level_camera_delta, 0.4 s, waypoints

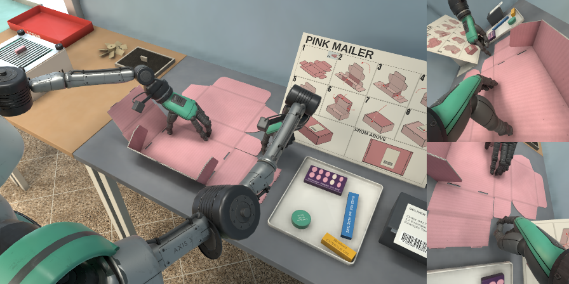R 149 752 652, 17 94 -31, -46 35 82, 0, tips 33 78 95, 29 108 122, 5 40 64, -10 38 59, -22 37 54. L -116 768 777, 2 100 0, -97 2 24, 96, tips 15 9 123, 21 -105 124, 3 -107 125, -13 -107 122, -28 -104 102. Base. Camera 783, -4 72 69, 100 5 0

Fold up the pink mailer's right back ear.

R495506502497500499500t500500500i497506498m500500500r500500500l500500500 L500514500499501502490t502498501i501499499m502502501r500500500l500500500 B500500500
